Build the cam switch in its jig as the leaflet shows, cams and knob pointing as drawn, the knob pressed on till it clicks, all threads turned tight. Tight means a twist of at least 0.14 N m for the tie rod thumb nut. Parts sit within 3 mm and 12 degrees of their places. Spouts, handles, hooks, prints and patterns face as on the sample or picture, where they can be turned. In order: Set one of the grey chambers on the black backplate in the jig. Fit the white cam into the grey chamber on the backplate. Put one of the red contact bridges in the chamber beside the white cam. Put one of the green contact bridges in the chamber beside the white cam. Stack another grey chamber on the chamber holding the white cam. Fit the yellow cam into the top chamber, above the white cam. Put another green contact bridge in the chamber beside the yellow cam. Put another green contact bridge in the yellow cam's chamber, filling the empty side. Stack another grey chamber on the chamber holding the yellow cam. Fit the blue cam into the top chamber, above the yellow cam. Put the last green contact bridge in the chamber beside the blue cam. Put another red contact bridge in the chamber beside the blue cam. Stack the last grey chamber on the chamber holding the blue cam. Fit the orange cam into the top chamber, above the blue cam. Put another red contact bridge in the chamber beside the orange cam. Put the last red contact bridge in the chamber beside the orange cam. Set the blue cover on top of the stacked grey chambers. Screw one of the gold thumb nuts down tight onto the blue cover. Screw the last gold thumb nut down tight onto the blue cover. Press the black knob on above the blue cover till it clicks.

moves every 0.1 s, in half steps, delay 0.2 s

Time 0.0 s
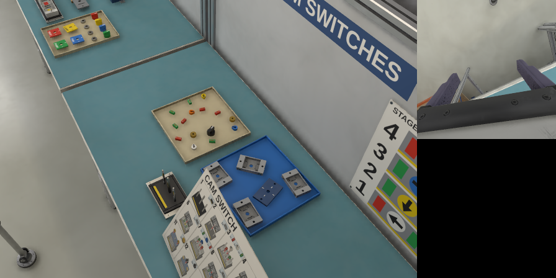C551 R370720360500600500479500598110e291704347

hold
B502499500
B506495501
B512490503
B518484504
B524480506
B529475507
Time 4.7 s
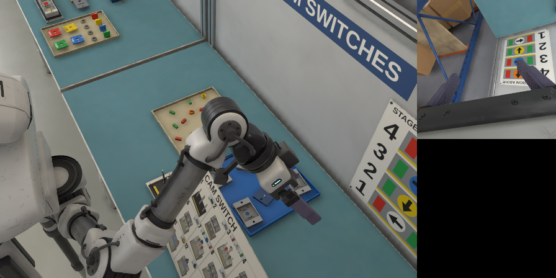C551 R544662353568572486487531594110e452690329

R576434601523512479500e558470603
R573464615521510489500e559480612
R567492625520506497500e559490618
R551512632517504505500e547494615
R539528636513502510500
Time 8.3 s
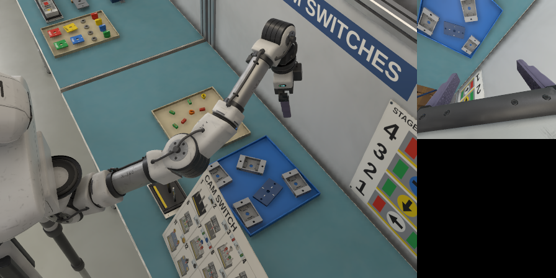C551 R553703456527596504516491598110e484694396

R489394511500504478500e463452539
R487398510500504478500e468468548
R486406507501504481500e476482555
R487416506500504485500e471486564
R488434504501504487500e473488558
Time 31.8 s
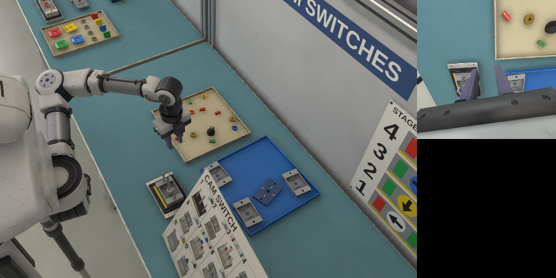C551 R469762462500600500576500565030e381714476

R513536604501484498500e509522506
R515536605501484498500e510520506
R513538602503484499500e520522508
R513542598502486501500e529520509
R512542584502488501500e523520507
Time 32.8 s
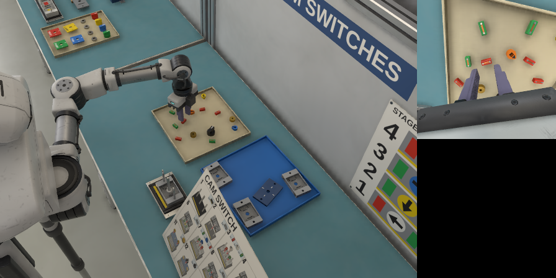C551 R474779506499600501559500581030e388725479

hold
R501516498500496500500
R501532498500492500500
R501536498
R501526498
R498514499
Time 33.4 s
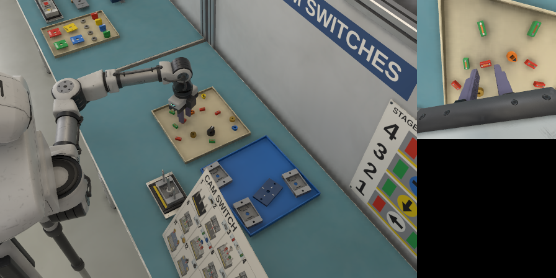C551 R474782506499600501557500582030e388727480

hold
R500500500
R500500500500498500488
hold
R500500500500500500500
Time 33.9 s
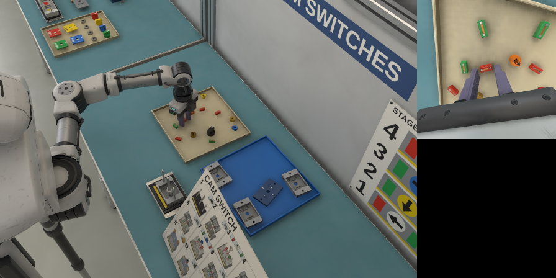C551 R474786506500600501557499583030e388729480

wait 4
R500500500500500500496
hold
hold
R500482500
R499460497e503474499
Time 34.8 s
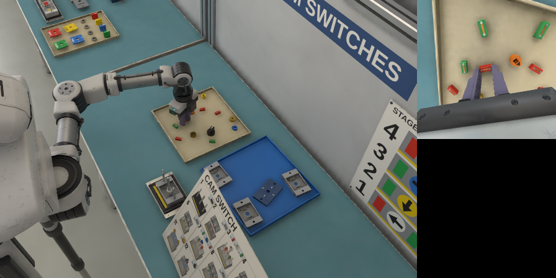C551 R474786506500600501556499583021e388729480

R497440480500504500500e497464497
R495432457500508500500e485466494
R490442432500512500500e481468493
R485456412500514500500e471476491
R485464402500516500500e478480491
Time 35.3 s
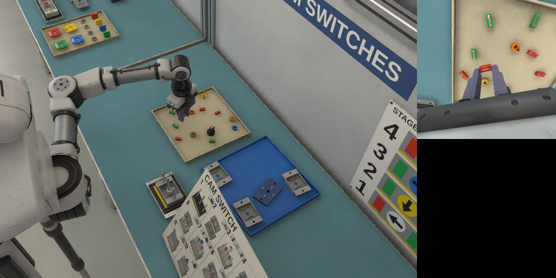C551 R474773500500600501559499581021e387723479

R486466400497518501500e480480492
R485468397497518501500e488482493
R485468397497518501500e490482494
R486468400498518499500e491482494
R486470400500518500500e500480496
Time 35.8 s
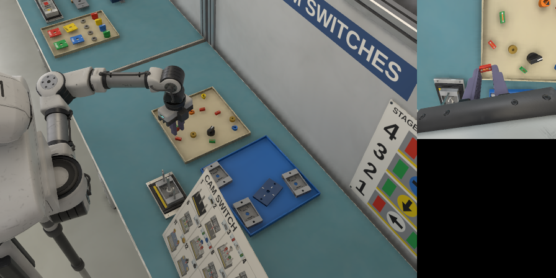C551 R470765477500600501570499572021e381717477

R486472400499518502500e507480498
R487476398497518501500e513482499
R486486400497516501500e517484500
R485498402498516499500e521490502
R488518416498514499500e525496503
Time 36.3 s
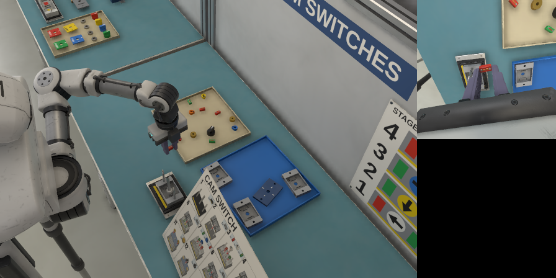C551 R467757450500600501580499560021e381712475

R492540432498512499500
R496568462
R499586487
R501582498500500500500e505534509
R500562500e505520504
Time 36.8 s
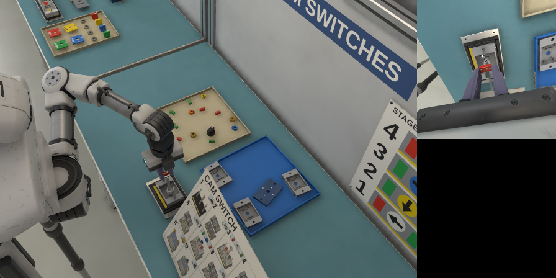C551 R464767431500600501586500550021e387713477

R500534500
hold
hold
hold
hold
R499504502
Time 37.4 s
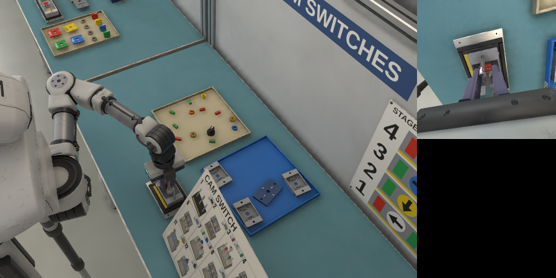C551 R464778431500600501586499550021e387718478

R497510501
R497512503
R497510503
R499512502
R500514500
R500510500
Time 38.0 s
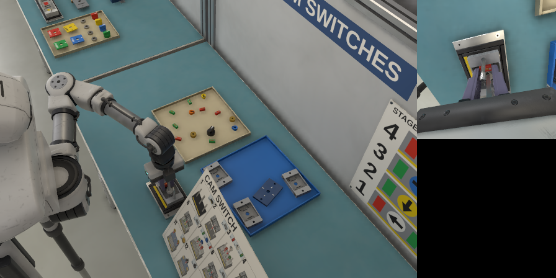C551 R463780431500600501586500550021e386719478

hold
hold
R500500500500500500510
R500500500500500500504
R500492500
R500478500
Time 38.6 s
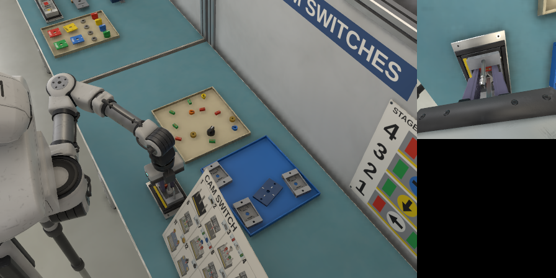C551 R463782431500600501586500550021e387720478

R500458500
R500438500e498468493
R500426500e497460490
R500422500e497462490
R509428514499504502500
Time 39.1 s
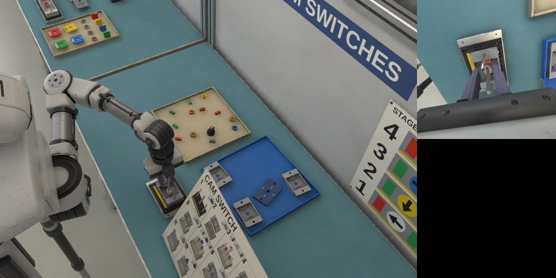C551 R464774431500600501586499550025e386717478

R528440539499512502500
R544464563500520500505
R555492580500524500500e525514508
R559514586500526500500e531524510
R559526586500528500500e532528511
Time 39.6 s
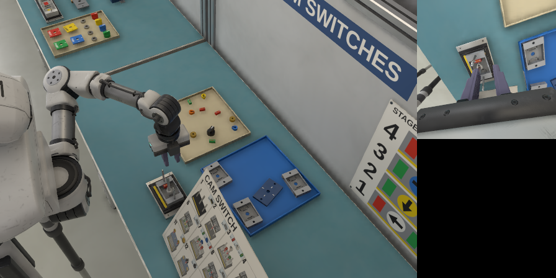C551 R470757441500600501591500541026e388712477

R559536584500528500500e537530510
R558542583503526499500e538530508
R556546580503526499500e536530508
R556548580503526499500
R555548578501524498500
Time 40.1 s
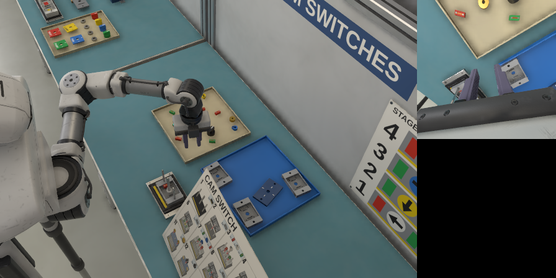C551 R485765463499600500598501518030e397719480

R552550574501524498500
R545546565503520499500e540522501
R536538551503516499500e530510499
R522524532503510499500e520506499
R509510514
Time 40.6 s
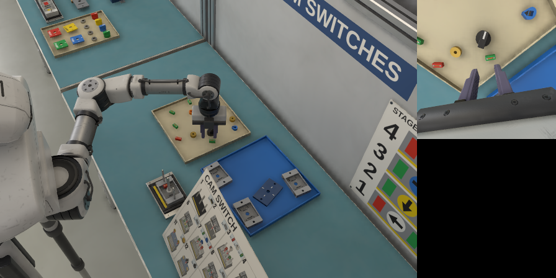C551 R498777482499600501600501498030e408727481

hold
hold
R501518498500500500500
R501534498
R501536498
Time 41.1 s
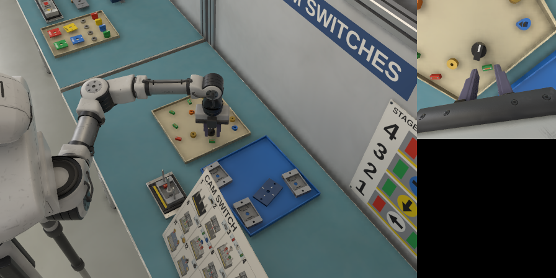C551 R500779485499600502600501494030e410728481

R500524500
R500514500
hold
R500500500
R500498500500500500488
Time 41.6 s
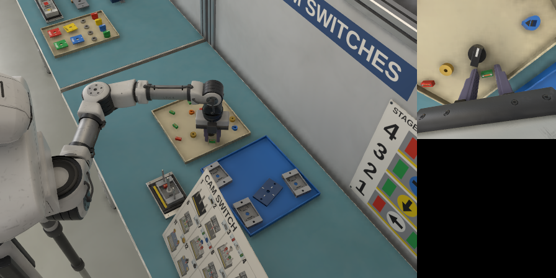C551 R500786484499600501600501494030e410732481

hold
R500500500
R500502500
hold
hold
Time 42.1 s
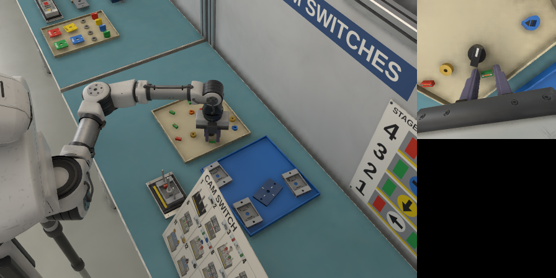C551 R500786484499600501600501494022e410732481

hold
R500502500500500500496
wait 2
R500482500
R497460497
R490438481500494500500e492466499
R479428461500488500500e479458498
R465436437500482500500e473462498
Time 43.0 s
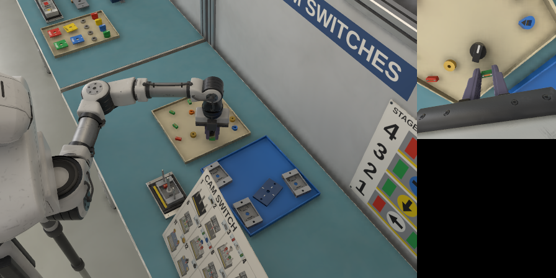C551 R499780484499600501600501495021e410730481

R454450420498478499500e462472498
R449458411497476501500e465474497
R448460409499474502500e467474496
R449462407499474502500e474472494
R451462407497474501500e474470494
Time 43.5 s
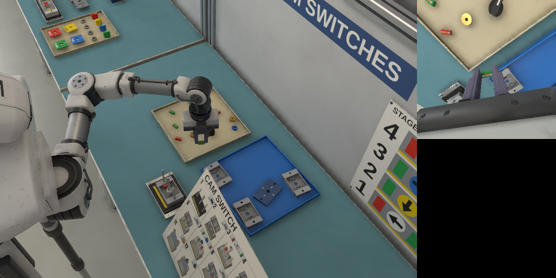C551 R489766465500600501599500513021e402721480

R450464409497474501500e477468493
R448468409500474500500e480468492
R449480407500474500500e484470492
R452496410497474501500e490472492
R455518422497478501500
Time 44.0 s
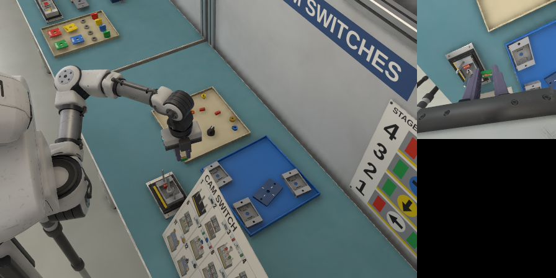C551 R476757441500600502593499536021e396713478

R465538437497482501500
R481568462
R494588487500496500500e505530509
R501582498e503530508
R500562500e502522505
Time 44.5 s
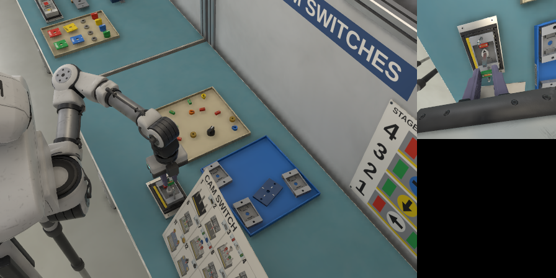C551 R467764425499600501587500550021e395711478

R500532500e500516504
R500510500e499504502
hold
R500500500
hold
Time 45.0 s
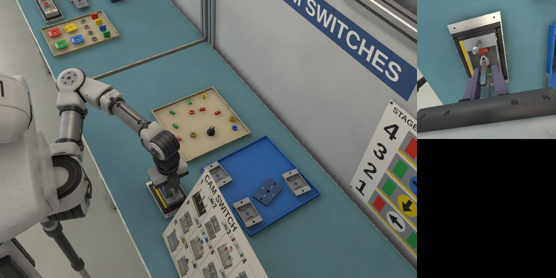C551 R467778425500600501587500550021e395716479

R500506500
R500510500
R501512498
R501510498498502499500
R501512498
R500514500500500500500
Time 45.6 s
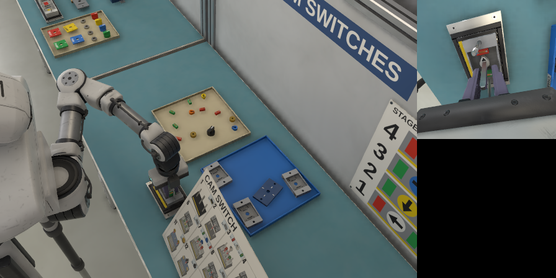C551 R467780425499600501587500550021e396717479

R500510500
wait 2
R500502500500500500510
R500502500500500500504
R500492500
R500478500
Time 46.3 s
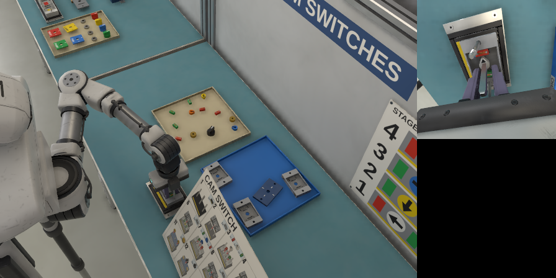C551 R467782425500600501587500550021e396718479

R500458500
R500440500
R500428500e495464491
R500422500e494458489
R519426505500512500500
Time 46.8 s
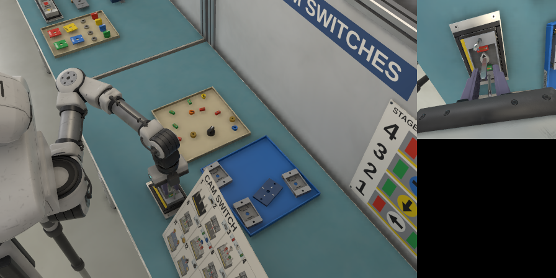C551 R467774425500600501587500550025e395715479

R551440512500536500500
R583464520500556500540
R604490526500568500540e593522504
R608510536500570500540e588526500
R603520549500566500540e574530499
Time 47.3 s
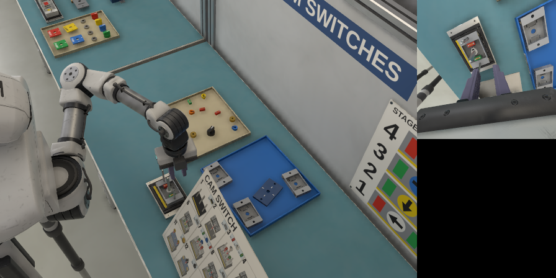C551 R474758426500600501594500534025e403710478

R595528559501560498540e561536498
R592534560501558498540e557538497
R588540533501560498540e566532490
R584546484503564499534e580530482
R575548441503564499500e588526474
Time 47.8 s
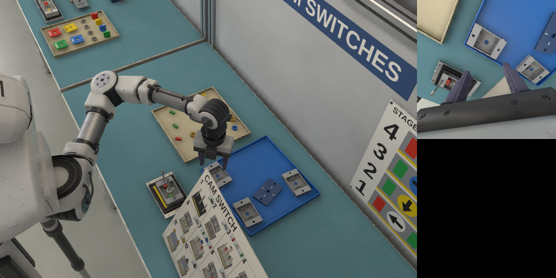C551 R503762440499600500596501471065e423718478

R563544415501562498500e585524469
R553540405501556498500e580518465
R543540401501550498500e575520463
R534536413501542498500e563516465
R527528431500532500500e551512469
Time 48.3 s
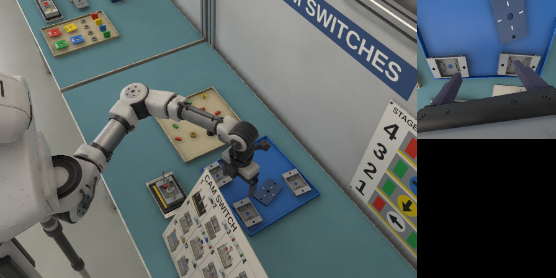C551 R522773425499600501566501425099e445725471

R517516457500520500500
R505506481
R500502496
hold
hold
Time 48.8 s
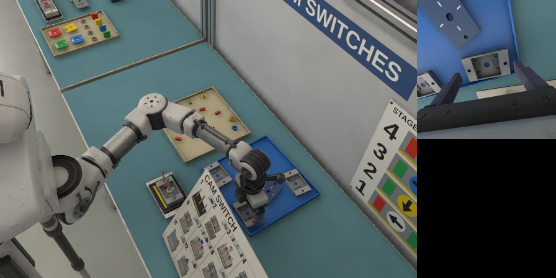C551 R528779410500600502545502411099e456728464

hold
R500512500
R500524500
R500528500
R500522500
R500518500
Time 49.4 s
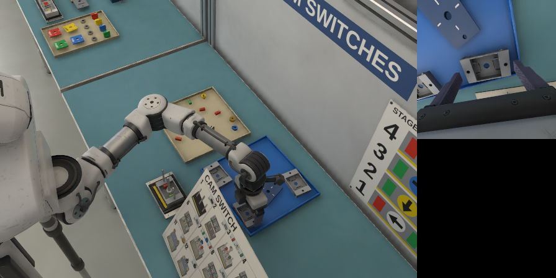C551 R528782410500600502545502411099e456729464

R500516500
R500510500
R500504500
hold
R500500500500500500488
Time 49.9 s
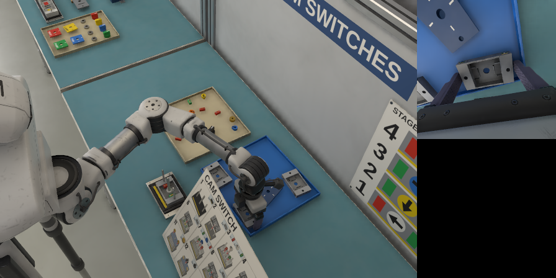C551 R528786410500600502545502411099e456732464

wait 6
R500500500500500500495
hold
hold
R500482500
R499460504e497478501
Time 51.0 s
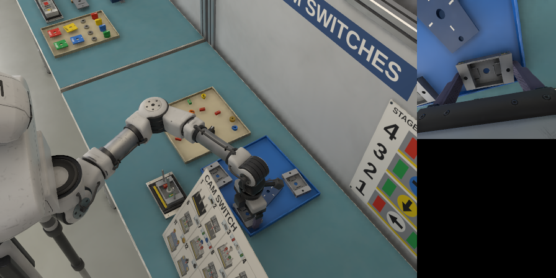C551 R528786410500600502545502411091e456732464

R493440519e486466507
R483432538e469464518
R470442566e450474530
R463456584500498500500e437482535
R460468592e427490538
